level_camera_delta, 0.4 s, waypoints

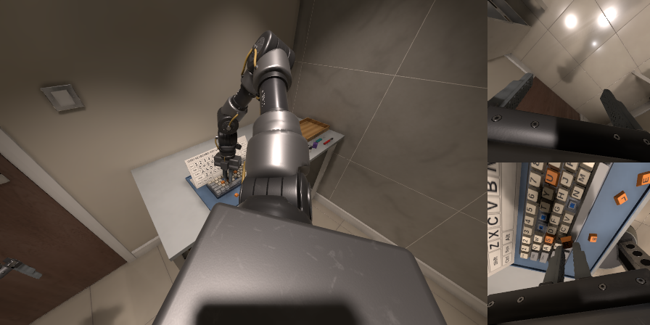R -73 538 539, -4 99 -13, 95 0 -30, 14. L -567 499 86, 0 100 0, -28 0 -96, 110. Head -74 39. Camera 617, 0 63 77, 100 0 0

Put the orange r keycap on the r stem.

R491504536500414500498 L500500500500500500500
